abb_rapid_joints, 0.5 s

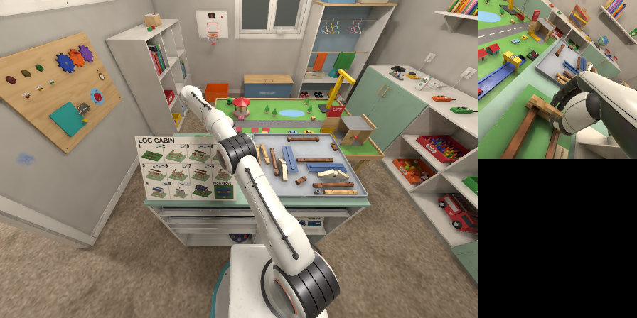R joints -30 59 38 -78 128 74, 717 236 89, 0 0 -100, -2 -100 0, 17, tips 22 47 176, 34 85 178, 9 85 178, -15 61 79, -31 60 72. Torso joints 427. Base. Head 0 48. Camera 21 158 692, 67 0 -74, 0 -100 0
MoveAbsJ [-30.1,59.4,37.8,-77.6,128.1,74.2], vmax, fine, tool0;
g_MoveTo 17.2;
Set_thumb [21.5,46.7,176.1];
Set_index [33.6,85.1,177.9];
Set_middle [8.9,85.3,177.6];
Set_ring [-14.7,61.4,79.5];
Set_little [-31.2,59.6,72.2];
Set_torso [426.9];
Set_base [0.0,0.0,0.0];
Set_head [0.0,47.9];

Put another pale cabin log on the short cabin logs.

MoveAbsJ [-30.1,59.3,40.4,-75.0,124.5,77.9], vmax, fine, tool0;
g_MoveTo 2.2;
Set_thumb [22.7,59.2,172.5];
Set_index [32.6,77.1,175.9];
Set_middle [8.6,79.3,174.7];
Set_ring [-15.0,61.9,79.0];
Set_little [-30.5,59.5,72.3];
Set_base [-0.1,0.0,0.0];
Set_head [-0.1,47.9];
